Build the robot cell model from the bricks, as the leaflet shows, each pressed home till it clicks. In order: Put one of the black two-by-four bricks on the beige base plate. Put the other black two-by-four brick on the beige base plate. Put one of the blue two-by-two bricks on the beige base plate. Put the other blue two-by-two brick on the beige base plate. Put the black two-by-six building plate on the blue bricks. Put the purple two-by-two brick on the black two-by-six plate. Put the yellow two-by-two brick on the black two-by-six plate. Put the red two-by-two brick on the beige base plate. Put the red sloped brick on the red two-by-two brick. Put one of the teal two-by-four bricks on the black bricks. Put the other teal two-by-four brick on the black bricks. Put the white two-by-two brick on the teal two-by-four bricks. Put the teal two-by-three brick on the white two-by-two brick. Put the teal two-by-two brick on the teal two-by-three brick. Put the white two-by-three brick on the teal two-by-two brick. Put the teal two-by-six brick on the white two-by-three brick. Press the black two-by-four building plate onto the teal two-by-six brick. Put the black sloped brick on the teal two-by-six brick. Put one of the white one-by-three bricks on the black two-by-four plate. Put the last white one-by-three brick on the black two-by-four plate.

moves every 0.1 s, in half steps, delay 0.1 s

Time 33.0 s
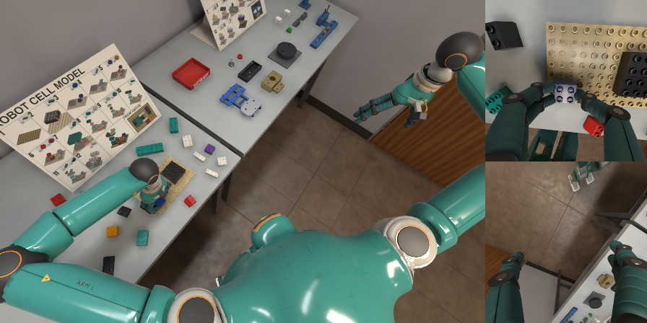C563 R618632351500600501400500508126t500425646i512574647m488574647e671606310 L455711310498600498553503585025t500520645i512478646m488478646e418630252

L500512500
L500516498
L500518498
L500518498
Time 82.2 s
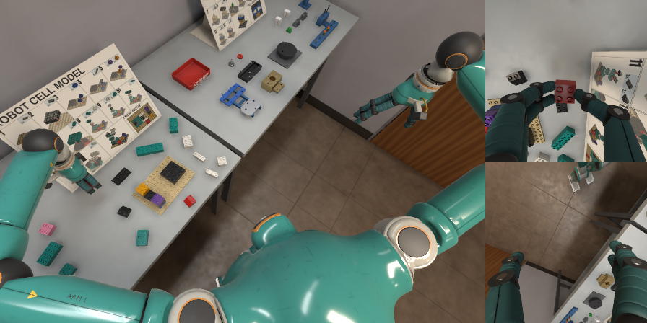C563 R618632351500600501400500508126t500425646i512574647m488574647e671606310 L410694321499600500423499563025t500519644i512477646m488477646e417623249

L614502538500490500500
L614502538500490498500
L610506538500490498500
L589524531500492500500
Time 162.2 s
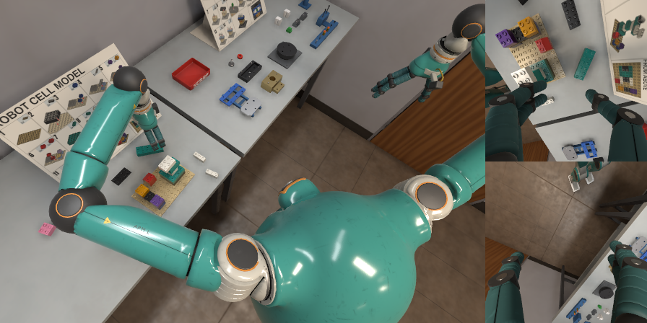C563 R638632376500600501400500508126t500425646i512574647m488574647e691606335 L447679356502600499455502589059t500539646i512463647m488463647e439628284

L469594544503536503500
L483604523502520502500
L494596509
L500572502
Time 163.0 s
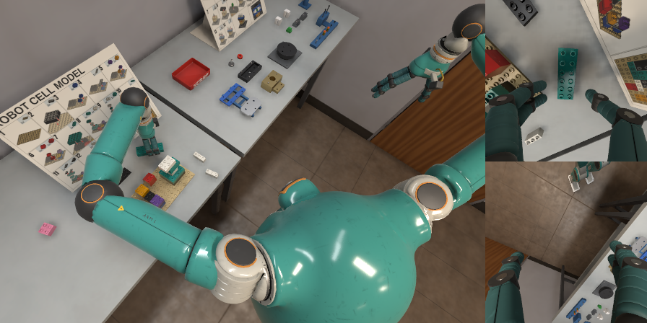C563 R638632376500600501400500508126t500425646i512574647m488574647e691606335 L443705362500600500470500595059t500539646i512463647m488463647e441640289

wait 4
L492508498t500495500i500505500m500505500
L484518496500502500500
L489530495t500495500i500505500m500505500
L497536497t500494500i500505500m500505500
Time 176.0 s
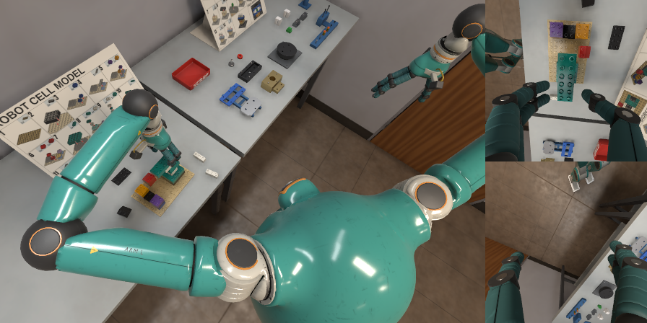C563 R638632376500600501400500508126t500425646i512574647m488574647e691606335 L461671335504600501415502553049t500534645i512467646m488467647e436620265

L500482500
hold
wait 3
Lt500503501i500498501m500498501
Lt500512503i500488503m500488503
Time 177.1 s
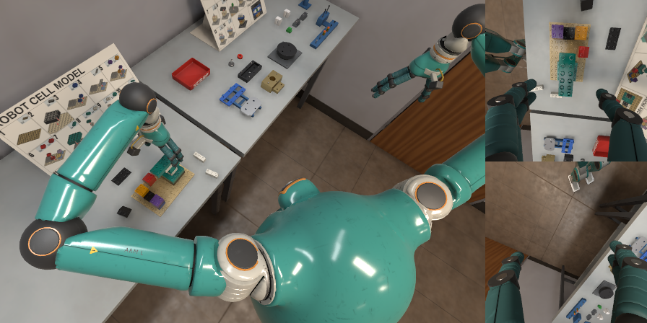C563 R638632376500600501400500508126t500425646i512574647m488574647e691606335 L461669335504600501415503553115t500567648i512435649m488434649e436620265

Lt500509497i500491498
hold
Lt500503499
L490502500t500489500i500509500m500508500
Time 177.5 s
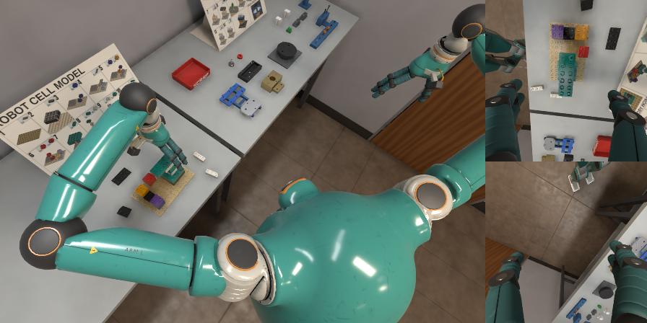C563 R638632376500600501400500508126t500425646i512574647m488574647e691606335 L461669335504600501415503553126t500575645i512426647m488427646e436620265

L469504499t500487500i500512500m500512500
L441510499500500502500t500489500i500511500m500512500
L415516497t500492499i500510499m500511499
L397520495500500502500t500494500i500511500m500511500
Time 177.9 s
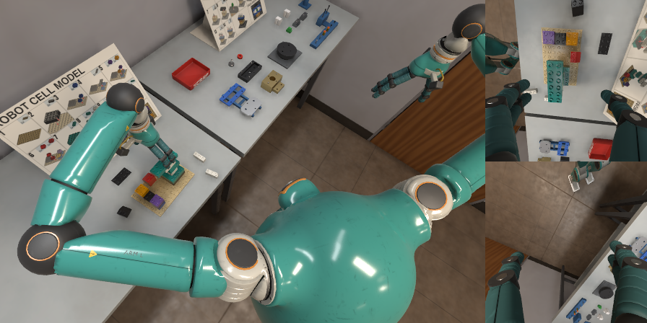C563 R638632376500600501400500508126t500425646i512574647m488574647e691606335 L449671335503600501415502553104t500562646i512439647m488440647e435620262

L386522495499500504500t500494500i500511500m500512500
L388538495t500494500i500512500m500512500
L398560497499500504500t500493500i500511498m500512496e498514500
L422586499t500493500i500511493m500512491
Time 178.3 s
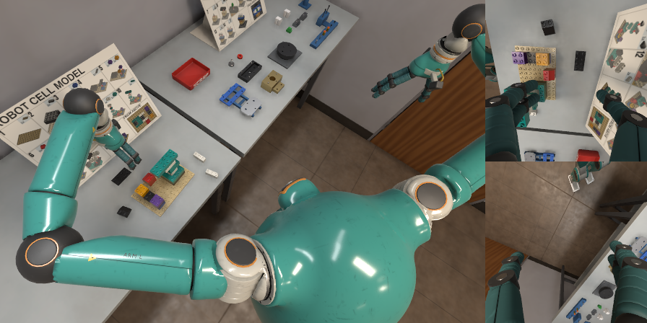C563 R638632376500600501400500508126t500425646i512574647m488574647e691606335 L425679333501600500415501553082t500554646i512454646m488455646e435622260

L453604500t500492500i500512487m500513485
L478612499t500492497i500511486m500506492
L494604501t500491493i500504493m500503493
L500584500t500491490i500503495m500501496
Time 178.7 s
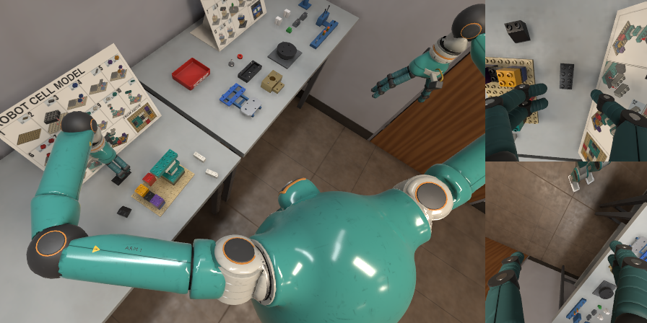C563 R638632376500600501400500508126t500425646i512574647m488574647e691606335 L418702333501600499415501553060t500544643i512467633m488467634e434630262

L502558500t500490489i500501498m500502497
L500530500t500496494
L500514500t500498496
L500504500t500498496
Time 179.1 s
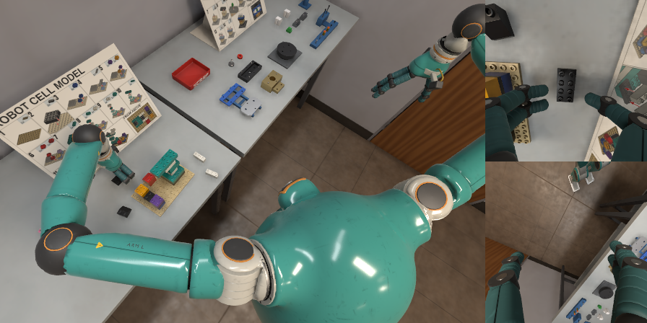C563 R638632376500600501400500508126t500425646i512574647m488574647e691606335 L418711333500600500415500553050t500536633i512469631m488468631e434634263

Lt500497499i500501499m500501499
Lt500496501i500504499m500504499
Lt500499499i500499500m500499500
Lm500499501
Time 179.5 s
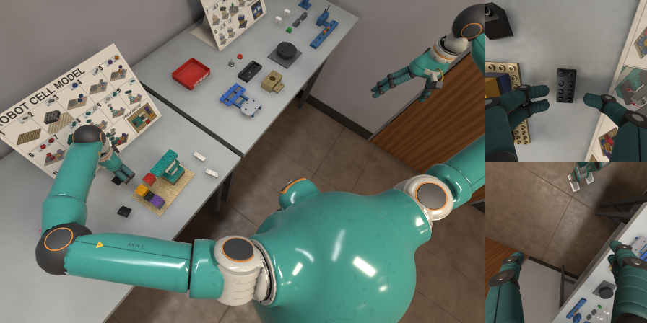C563 R638632376500600501400500508126t500425646i512574647m488574647e691606335 L418711333500600500415500553044t500532632i512470630m488470630e434634263

Li500498501
Lm500499500
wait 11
L500518498500502500500
L500534498
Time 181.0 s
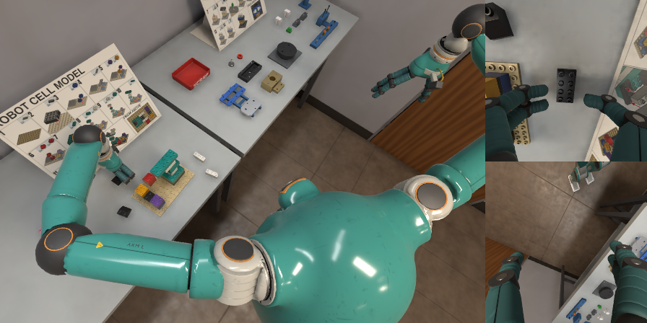C563 R638632376500600501400500508126t500425646i512574647m488574647e691606335 L418711333500600500415500553047t500533630i512468631m488468631e434634263

L500538498502502500500
L500530500
L500516500
L500504500
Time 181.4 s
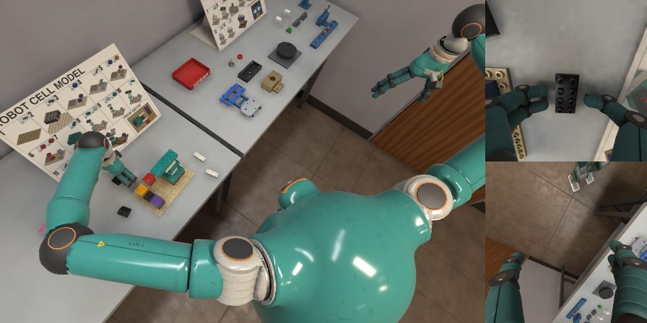C563 R638632376500600501400500508126t500425646i512574647m488574647e691606335 L418718333500600500416500554047t500533630i512468631m488468631e434637264

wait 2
L500502500
L500506500
L500508500
L500500500
hold
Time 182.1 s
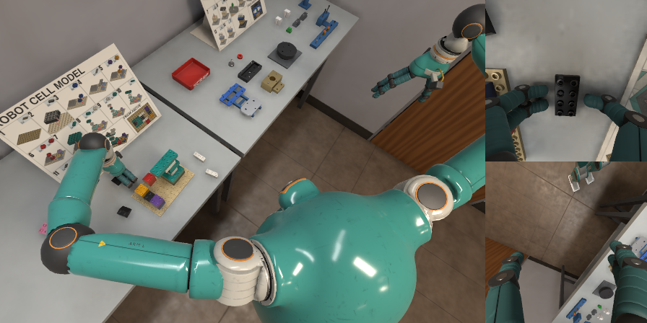C563 R638632376500600501400500508126t500425646i512574647m488574647e691606335 L418719333500600501416500554047t500533630i512469630m488468630e434637264

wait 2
Li500499500
hold
Lt500496500i500505500m500505500
Li500505500
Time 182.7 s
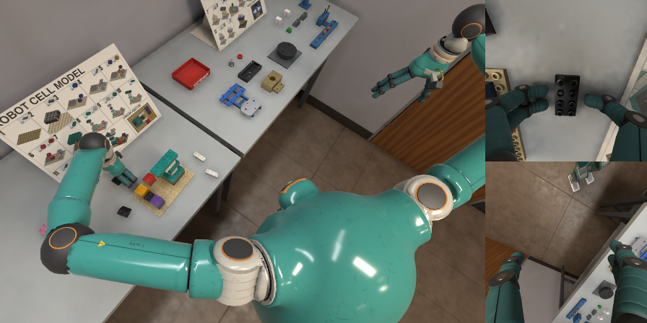C563 R638632376500600501400500508126t500425646i512574647m488574647e691606335 L418719333500600501416500554047t500533630i512468630m488468630e434637264

Lm500505500
Lt500495500i500505500m500505500
Lt500495500i500505500m500505500
Li500505500m500505500
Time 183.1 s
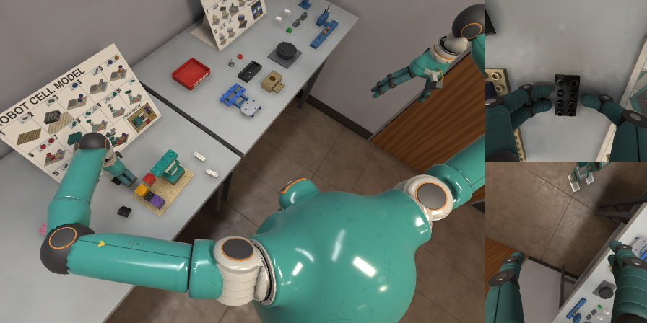C563 R638632376500600501400500508126t500425646i512574647m488574647e691606335 L418719333500600501416500554036t500527630i512474630m488474630e434637264

Li500505500m500505500
Lt500498499i500505500m500505500
Lt500497499i500505500m500505500
Lt500499499i500501500m500501500
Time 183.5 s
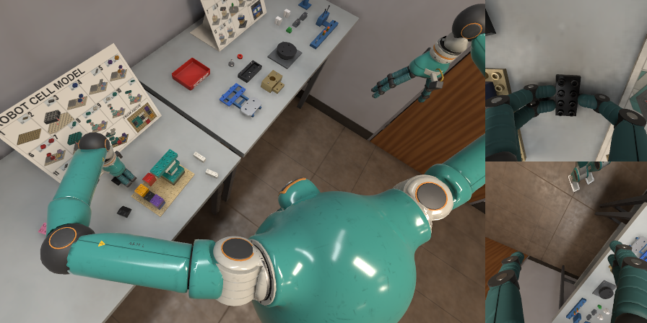C563 R638632376500600501400500508126t500425646i512574647m488574647e691606335 L418719333500600501416500554027t500524630i512480631m488480631e434637263

Lt500492496i500507497m500507497
Lt500485491i500512493m500512493
Lt500483490i500514492m500514492
Lt500483491i500513493m500513493
Lt500481490i500516493m500516493
Lt500480489m500516492
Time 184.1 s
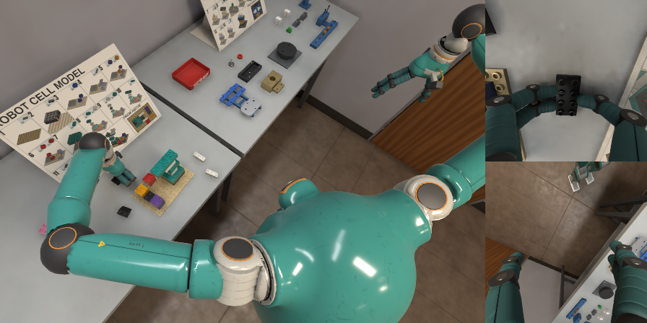C563 R638632376500600501400500508126t500425646i512574647m488574647e691606335 L418718333500600501416499554025t500523629i512481630m488481630e434637263

Li500517492m500517492
L500494500
L500474500
L506446499500506500500
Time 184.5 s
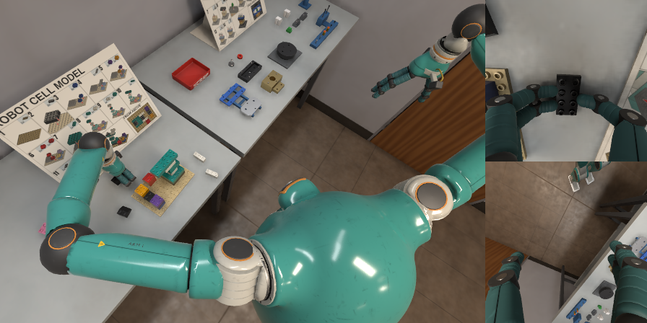C563 R637632376500600500400500508126t500425646i512574647m488574647e691606335 L418716333500600501416500554025t500523630i512481630m488481630e434636263

L519420496500522502500
L535408492498538500500
L547412490498552500500
L552422487498558500500
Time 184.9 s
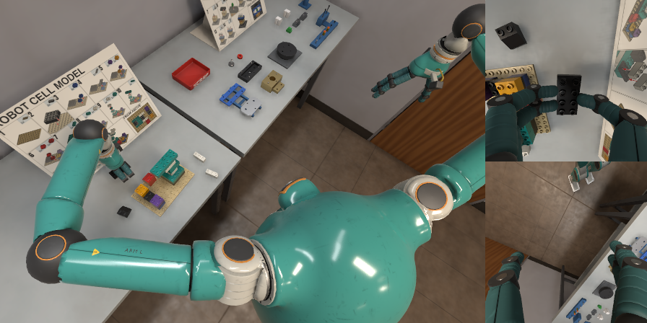C563 R638632376500600501400500508126t500425646i512574647m488574647e691606335 L425697331499600500433499574025t500523630i512482630m488482630e434627258

L554424488498560500500
L556424488500562500500
L556424488500562500500t500479486i500515492
L556424488498560498500
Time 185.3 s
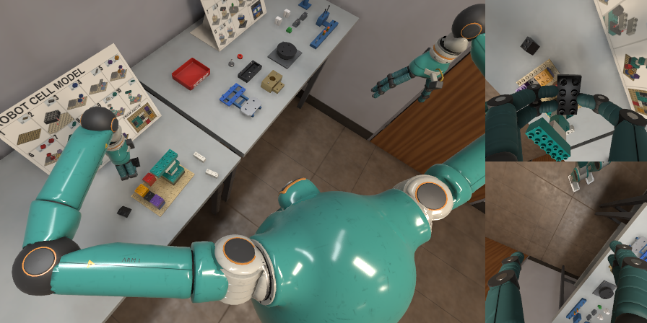C563 R638632376500600500400500508126t500425646i512574647m488574647e691606335 L438680329499600500474499597025t500523631i512482630m488482630e435621254

L554426490498560498500
L554424488498560500500
L554426488498560500500
L556442490498560500500
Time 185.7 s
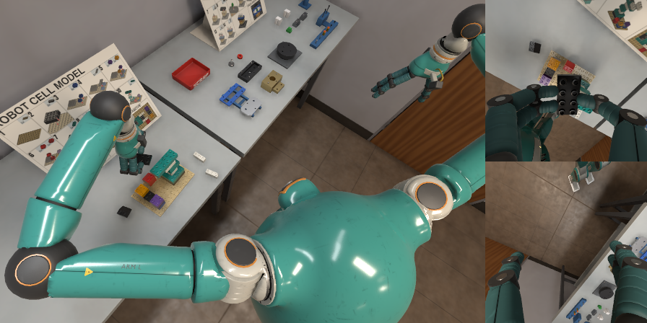C563 R638632376500600501400500508126t500425646i512574647m488574647e691606335 L450664326499600500520500598024t500523631i512482630m488482630e436617255

L554478490498558500500
L543520489498548498500
L524564495498528498500e499504496
L509584498e497510493
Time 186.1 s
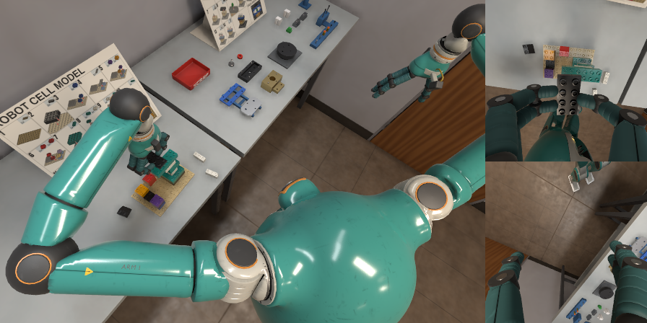C563 R638632376500600501400500508126t500425646i512574647m488574647e691606335 L459667325500600499553501585024t500523631i512482630m488482630e436617256

L502568500
L500542500
L500516500502500500500
hold
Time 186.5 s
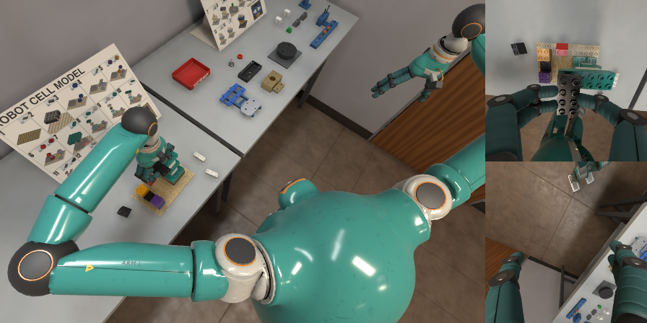C563 R638632376500600501400500508126t500425646i512574647m488574647e691606335 L459677325500600499553501585024t500523631i512482630m488482630e435619255

hold
hold
hold
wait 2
L489508504505500495500
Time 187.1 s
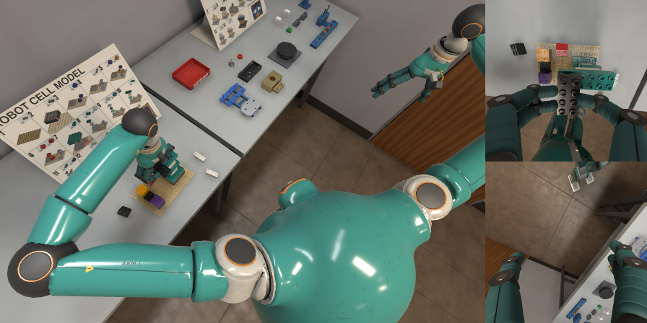C563 R638632376500600501400500508126t500425646i512574647m488574647e691606335 L459677325499600499553501585024t500523631i512482630m488482630e435619255

L480518508512498492500
L482520506512498492500
L491520504507500495500
L498514502
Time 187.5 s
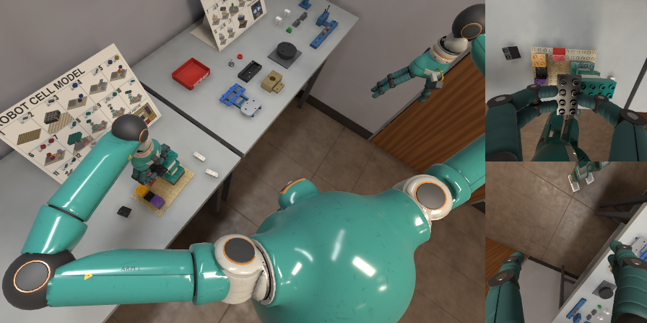C563 R638632376500600501400500508126t500425646i512574647m488574647e691606335 L456681326504600506552492585024t500523631i512482630m488482630e436618250

L500508500
L500504500t500479485i500515493m500515493
hold
hold
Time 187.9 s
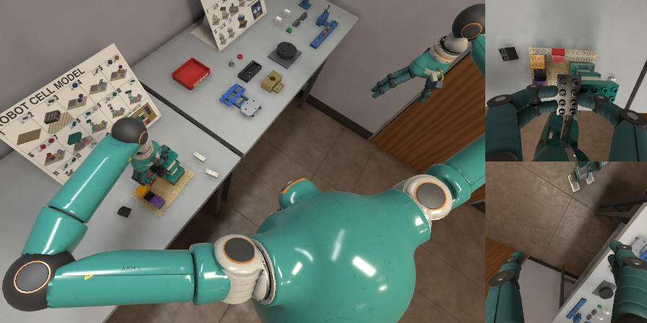C563 R638632376500600501400500508126t500425646i512574647m488574647e691606335 L456682326504600507553492585024t500523630i512482630m488482630e436619250

L502502498
L500502500
L497502503
L499502504
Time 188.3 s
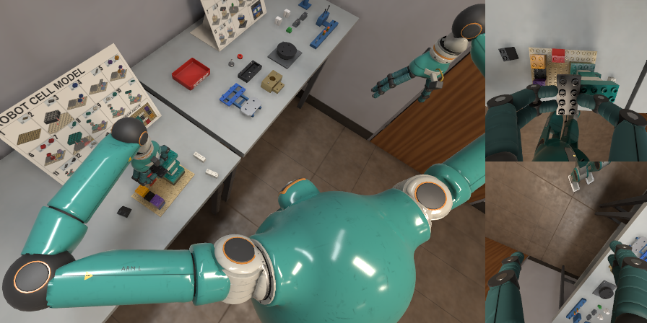C563 R638632376500600501400500508126t500425646i512574647m488574647e691606335 L456682326504600506553492585024t500523630i512481630m488481630e436619250

L502504502
L502504500
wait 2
L500502500t500489494i500508497m500508497
L500500500t500501500i500501500m500501500
Lt500502500i500499500m500499500
L500498500t500503500i500497500m500497500
L502488500t500504500i500495500m500495500
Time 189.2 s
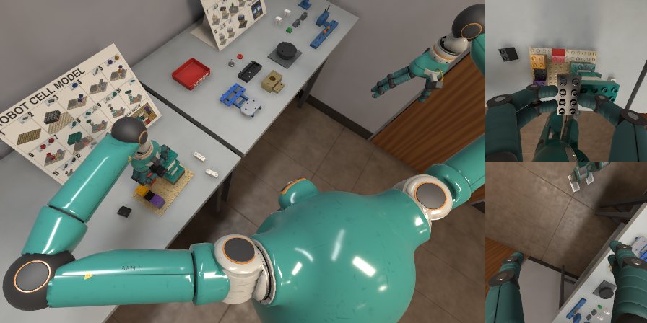C563 R638632376500600501400500508126t500425646i512574647m488574647e691606335 L456682326504600506552492585027t500525630i512481631m488481631e436619250

L503478505495500503500t500507500i500492500m500492500
L510480519483500511500t500509500i500489500m500489500
L519490533473500518500t500506500
L521500534473500520500t500503499
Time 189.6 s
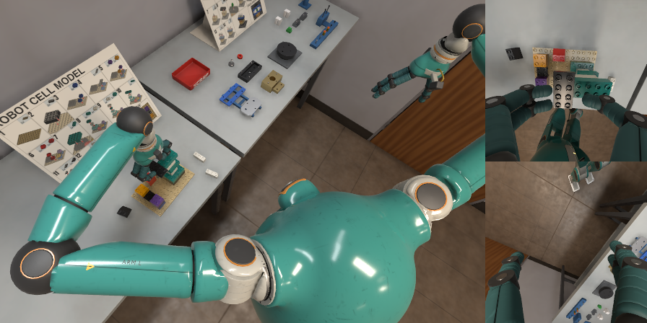C563 R638632376500600501400500508126t500425646i512574647m488574647e691606335 L458678330497600495553505585045t500533630i512471631m488471631e435623262

L517506526480500516500
L509504512490500510500t500499500
Lt500499500
hold
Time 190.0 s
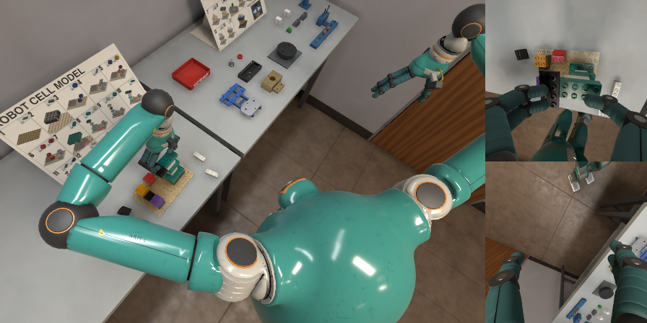C563 R638632376500600501400500508126t500425646i512574647m488574647e691606335 L460679333489598485552518584047t500533630i512468631m488468631e436626274

hold
hold
hold
L500508500498500498500
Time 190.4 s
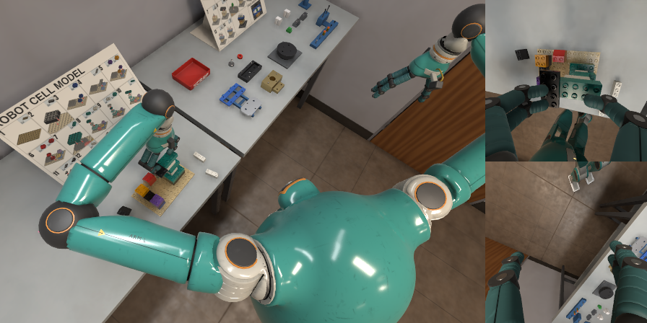C563 R638632376500600501400500508126t500425646i512574647m488574647e691606335 L460679333489598486552518584047t500533629i512468631m488468631e436626274

L500514502
L500516502498500498500
L500514500
L500516498500500498500
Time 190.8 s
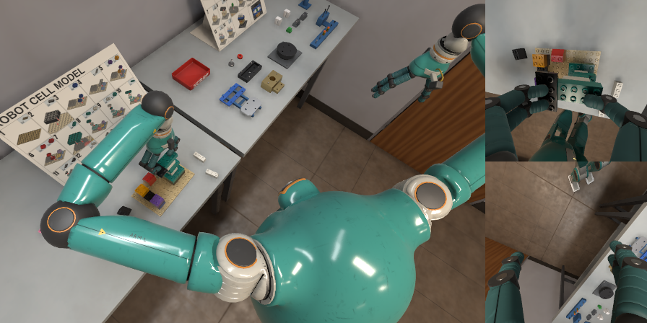C563 R638632376500600501400500508126t500425646i512574647m488574647e691606335 L460682333491598485552517584046t500532628i512468631m488468631e436627274

L498520498502500498500
L499524496502500498500t500502502
L499528496503502497500t500502503
L499528496503502497500t500503504
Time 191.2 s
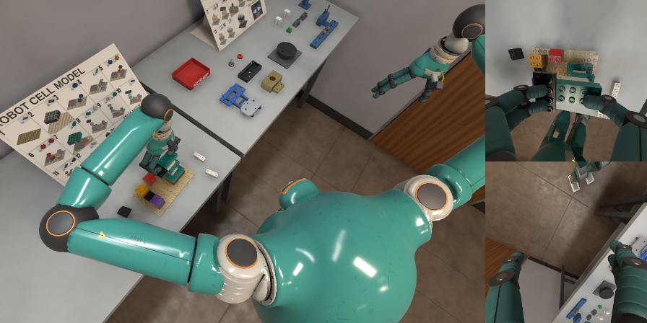C563 R638633376500600500400500508126t500425646i512574647m488574647e691606335 L460683333493599489552513584046t500531626i512467630m488467630e436627272

L499526496501500496500i500501501
L499526496t500504505
Lt500504506
Lt500505506m500502501
Lt500506507i500502502m500502502
hold
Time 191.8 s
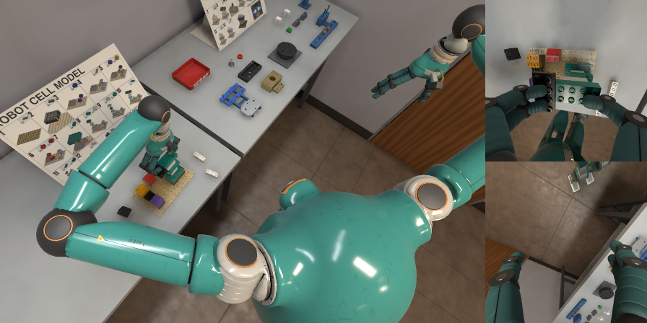C563 R638633376500600500400500508126t500425646i512574647m488574647e691606336 L460683334494599491552511584046t500531627i512467630m488467630e435627270

L499522496t500507507i500503502
L499518496t500507507m500502501
L498514498t500507507m500502501
L498508498498500500500t500508506
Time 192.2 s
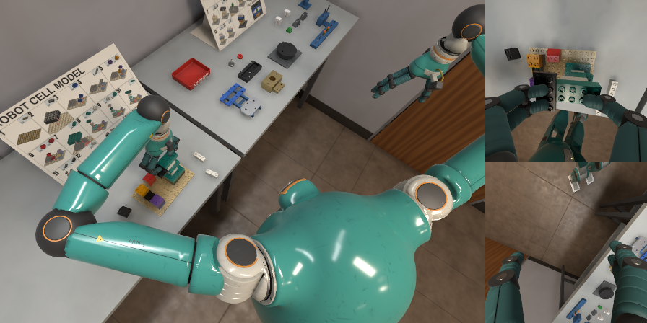C563 R638633376500600500400500508126t500425646i512574647m488574647e691606336 L460682333495599491553511584046t500531629i512469631m488469631e435627270

L498502498
L498494498498500500500i500500499m500500499
L500486500i500499499m500499499
L500480500
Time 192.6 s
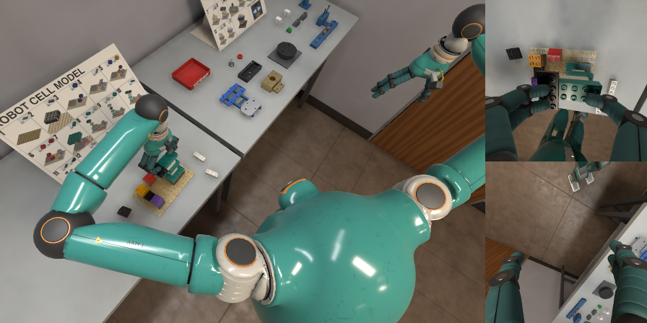C563 R638632376500600501400500508126t500425646i512574647m488574647e691606335 L460680333495599491553510584051t500538634i512469631m488469631e435626270

L500484500t500497497
Lt500495496
Lt500495496
hold
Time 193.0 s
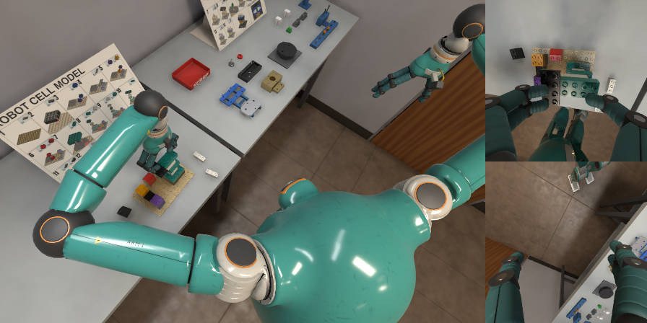C563 R638632376500600501400500508126t500425646i512574647m488574647e691606335 L460678333495599491553511584048t500534631i512469631m488469631e435625270

hold
hold
hold
L500504500
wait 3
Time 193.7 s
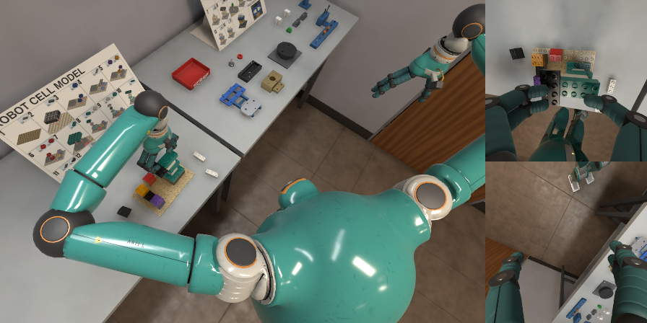C563 R638632376500600501400500508126t500425646i512574647m488574647e691606335 L460678333495599490553511584047t500533630i512469631m488469631e435626270

L500480500
L498460498500504500500
L485454486500518498500
L469460472501536496500
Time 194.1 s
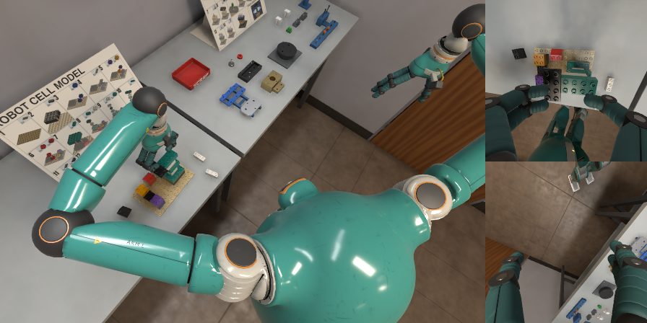C563 R638632376500600501400500508126t500425646i512574647m488574647e691606335 L460673333495599491555510583047t500533630i512469631m488469631e435623268

L458480460501548494500
L451504454502554492500
L450516452502556492500
L451516454501558494500
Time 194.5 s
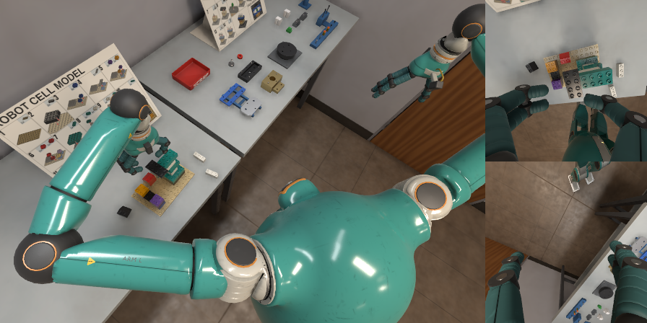C563 R638632376500600501400500508126t500425646i512574647m488574647e691606335 L450670324497600494582506557047t500533630i512469631m488468631e435618253

L453514454503558495500
L451514454503558495500
L451518454503558497500
L453526454503558497500
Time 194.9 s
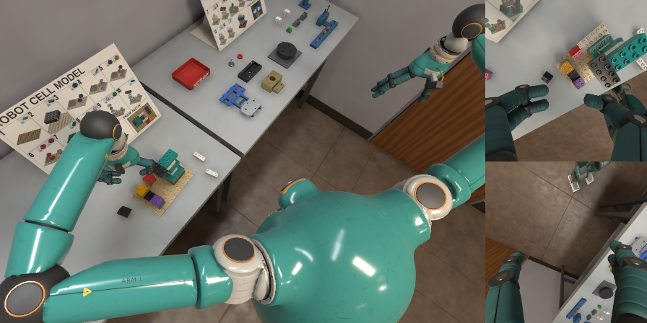C563 R638632376500600501400500508126t500425646i512574647m488574647e691606335 L440673313499600497599502517047t500533630i512469631m488468631e439612240

L451544452503558497500
L454564457503552497500
L466590468502540498500
L480608479502526498500
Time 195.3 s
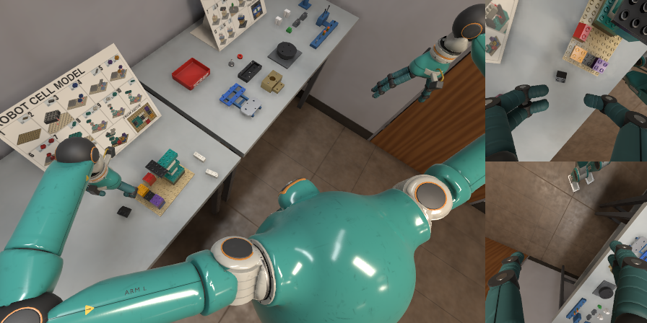C563 R638632376500600501400500508126t500425646i512574647m488574647e691606335 L430684303500600499597499477047t500533630i512469631m488468631e442608233

L492606490502514498500
L497594497
L502568500
L502542500
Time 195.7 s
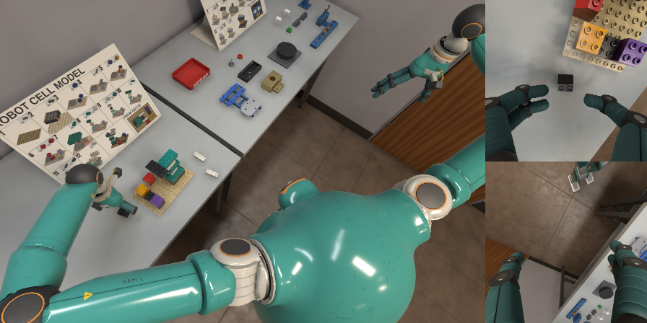C563 R638632376500600501400500508126t500425646i512574647m488574647e691606335 L428706301501600500595499468047t500533630i512469631m488468631e439614237

L500520500
hold
hold
L500500500
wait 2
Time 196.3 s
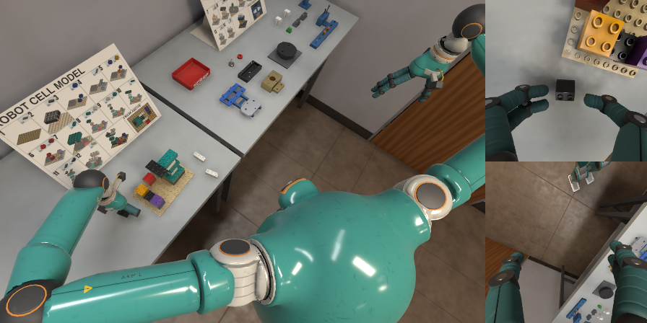C563 R638632376500600501400500508126t500425646i512574647m488574647e691606335 L428710302501600500595499468047t500533630i512469631m488468631e438615238

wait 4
L500498500
hold
hold
hold
L498518498500500502500
L497534495
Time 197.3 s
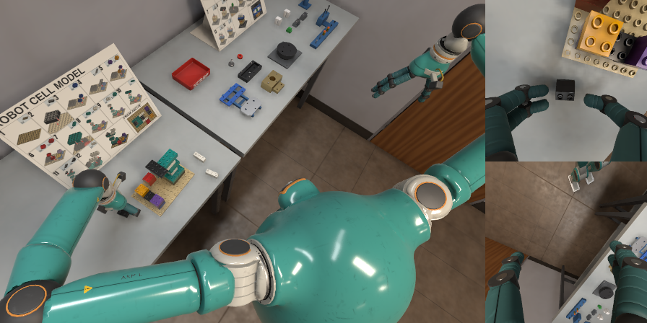C563 R638632376500600501400500508126t500425646i512574647m488574647e691606335 L428710302501600500595499468047t500533630i512469631m488468631e438616238

L497536495500502502500
L498528500
L500518500
hold
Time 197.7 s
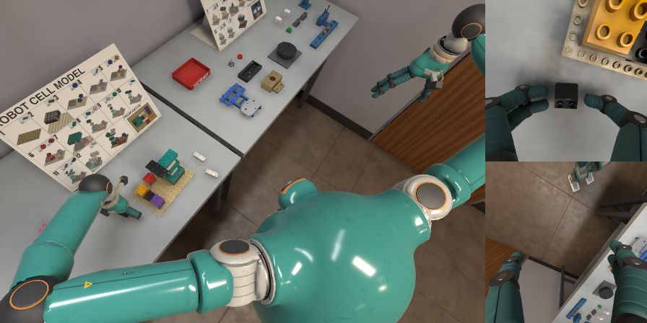C563 R638632376500600501400500508126t500425646i512574647m488574647e691606335 L427717301500600499594500467047t500533630i512469631m488468631e437619239

hold
Lt500497500i500505500m500504500
Lm500505500
Lt500497500i500505500m500505500
Lt500495500i500505500m500505500
